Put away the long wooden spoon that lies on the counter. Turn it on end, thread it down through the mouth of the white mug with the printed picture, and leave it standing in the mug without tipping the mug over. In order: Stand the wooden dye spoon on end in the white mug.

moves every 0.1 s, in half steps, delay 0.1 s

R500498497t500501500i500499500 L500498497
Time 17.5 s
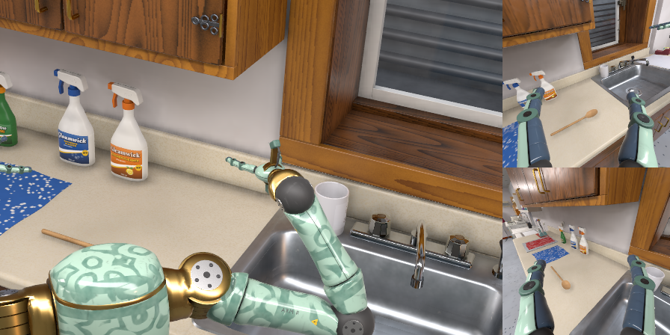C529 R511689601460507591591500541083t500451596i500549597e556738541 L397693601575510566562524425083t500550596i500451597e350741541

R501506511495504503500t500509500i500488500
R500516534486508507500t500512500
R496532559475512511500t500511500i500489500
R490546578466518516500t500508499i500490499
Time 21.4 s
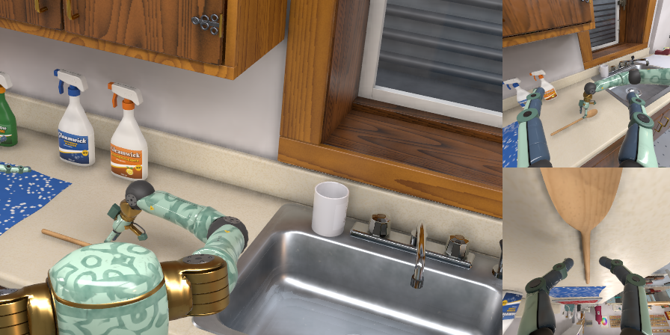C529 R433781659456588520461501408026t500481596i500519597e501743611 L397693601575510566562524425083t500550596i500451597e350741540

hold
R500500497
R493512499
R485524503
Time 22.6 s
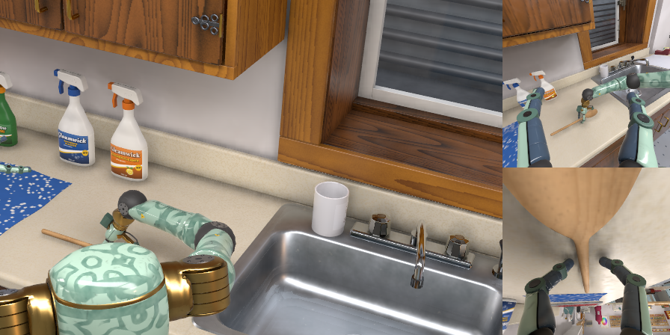C529 R428788661456588519461500408026t500482596i500519596e494746611 L397693601575510566562524425083t500550596i500451597e350741540

Rt500504501i500496501
R501504496
hold
Rt500506500i500495500
Ri500494500
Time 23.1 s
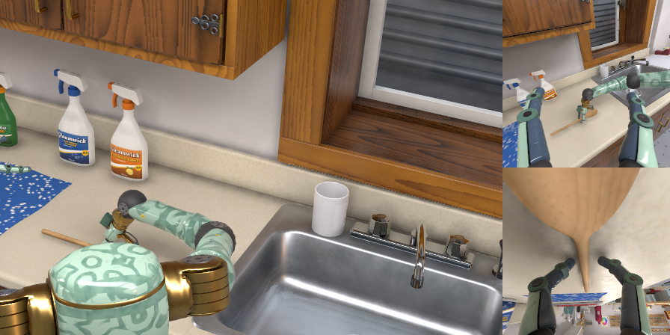C529 R428788661456588519461500408023t500483597i500517597e495746611 L397693601575510566562524425083t500550596i500451597e350741540

Rt500507499
R501506496t500507499i500494500
Rt500507499i500494500
R501506496t500507499i500494500
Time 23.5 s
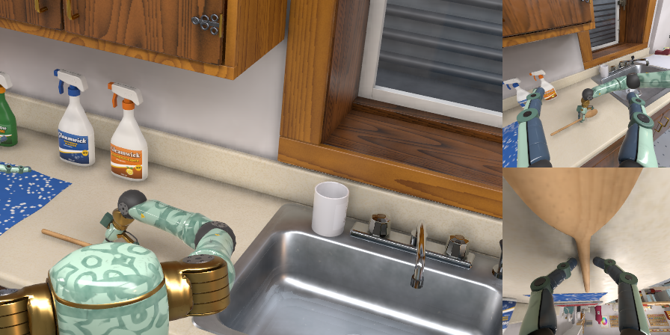C529 R428788661456587520461501408013t500487597i500511597e495746611 L397693601575510566562524425083t500550596i500451597e350741540

Rt500506500i500494500
Rt500506500i500494500
Rt500506497i500491496
Rt500517490i500476484
Rt500525482i500466470
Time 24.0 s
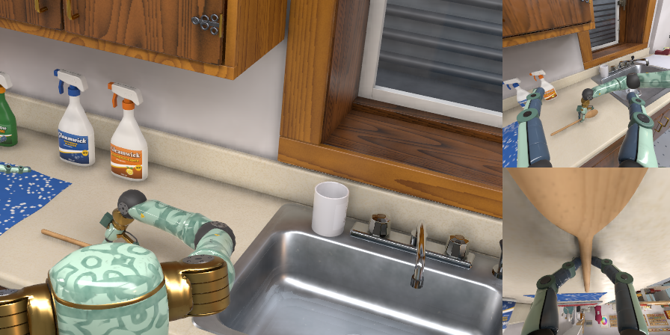C529 R427788661456588519461500408007t500491597i500509597e494746611 L397693601575510566562524425083t500550596i500451597e350741540

Rt500526480i500465467
Ri500466469
R504502495t500525482
R505488497500500497500
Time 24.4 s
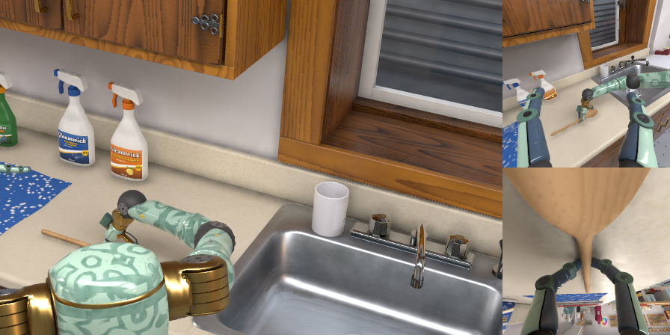C529 R427788661456588519461500408004t500492595i500507596e494746611 L397693601575510565562524425083t500550596i500451597e350741540

R513468497501500496500
R527448502502500491500t500522485i500468473
R545438509503500484500t500516492i500475484
R569434513503500474500t500511495i500481490e524448509
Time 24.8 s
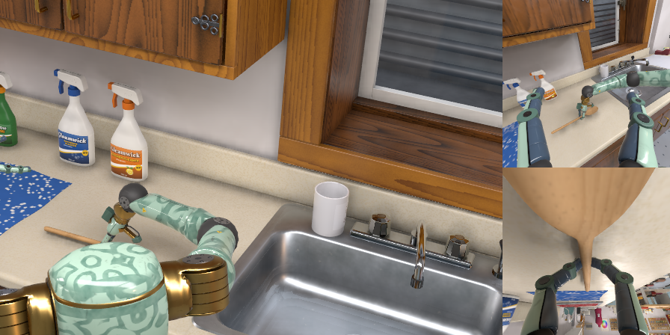C529 R431781662460590520461503408004t500492595i500507596e498741612 L397693601575510565562524425083t500550596i500451597e350741540

R590434517504500467500
R603438520505500463500
R607444521505498463500t500513494
R607448521505498463500
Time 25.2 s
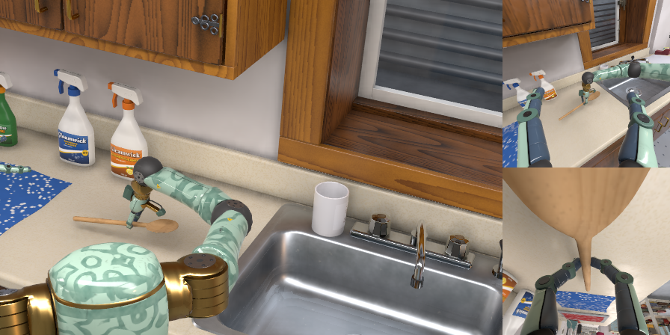C529 R451768666483596523463516408005t500491596i500507596e505730612 L397693601575510566562524425083t500550596i500451597e350741540

R607450521506498461500
R607450521508498462500
R607448521508498462500
R606446520506496461500
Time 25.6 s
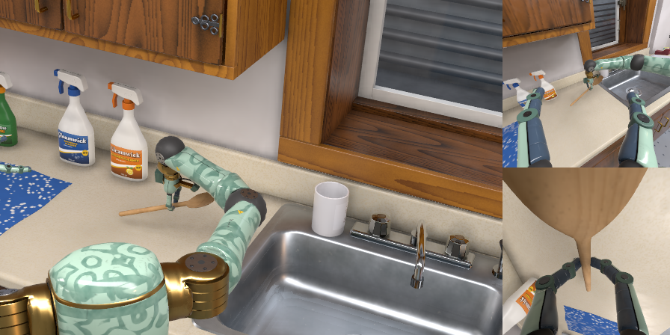C529 R475757671510596528471529409005t500491596i500507596e512723611 L397693601575510566562524425083t500550596i500451597e350741540

R604446519506496461500
R604444519506496461500
R604442519506494461500
R602440517506494458500
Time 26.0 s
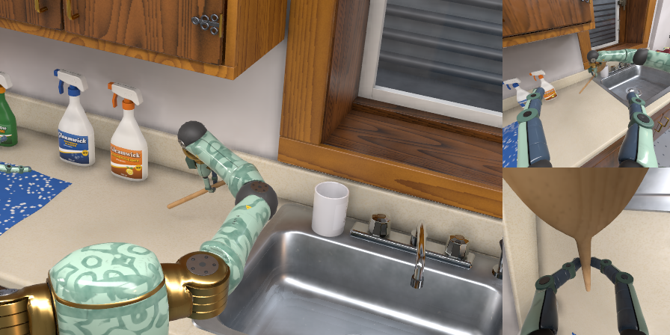C529 R495747676533589532482539410005t500491596i500507596e515719609 L397693601575510566562524425083t500550596i500451597e350741540

R601438516506494458500
R599436515503492459500
R599436515502492457500
R599436512502492457500
